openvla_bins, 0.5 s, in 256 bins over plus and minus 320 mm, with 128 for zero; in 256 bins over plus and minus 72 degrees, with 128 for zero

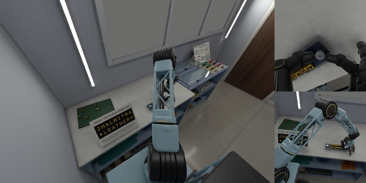R 317 69 1227, -6 72 69, 99 11 -4, 23, tips 0 -25 159, 30 99 175, 0 21 160, -30 96 176. Base. Camera 1731, 0 -72 -69

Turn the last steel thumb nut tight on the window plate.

128 128 128 128 54 57 37 128 128 128 128 137 122 128 128 128 128 138 121 128 128 128
